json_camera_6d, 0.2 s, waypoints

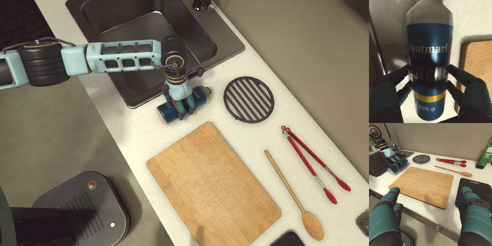R 26 343 462, 41 -53 74, 84 53 -9, 112, tips 19 -66 131, 19 66 131, -19 66 131, -19 -66 131. L -15 -53 778, 5 55 84, 52 70 -49, 58, tips 19 35 130, 19 -39 131, -19 -39 131, -19 36 131. Camera 744, 8 -35 -93
{"right": {"position": [0.026, 0.343, 0.462], "rotation": [0.348, -0.665, -0.661, 0.843, 0.530, -0.089], "gripper": 0.112, "thumb": [0.019, -0.066, 0.131], "index": [0.019, 0.066, 0.131], "middle": [-0.019, 0.066, 0.131], "ring": [-0.019, -0.066, 0.131]}, "left": {"position": [-0.015, -0.053, 0.778], "rotation": [0.852, -0.461, 0.249, 0.522, 0.700, -0.487], "gripper": 0.058, "thumb": [0.019, 0.035, 0.130], "index": [0.019, -0.039, 0.131], "middle": [-0.019, -0.039, 0.131], "ring": [-0.019, 0.036, 0.131]}}

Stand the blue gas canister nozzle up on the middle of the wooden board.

{"right": {"position": [0.026, 0.343, 0.462], "rotation": [0.346, -0.665, -0.662, 0.844, 0.529, -0.091], "gripper": 0.112, "thumb": [0.019, -0.066, 0.131], "index": [0.019, 0.066, 0.131], "middle": [-0.019, 0.066, 0.131], "ring": [-0.019, -0.066, 0.131]}, "left": {"position": [-0.014, -0.056, 0.772], "rotation": [0.852, -0.464, 0.242, 0.520, 0.700, -0.490], "gripper": 0.043, "thumb": [0.019, 0.000, 0.118], "index": [0.019, 0.015, 0.106], "middle": [-0.019, 0.015, 0.106], "ring": [-0.019, -0.016, 0.105]}}
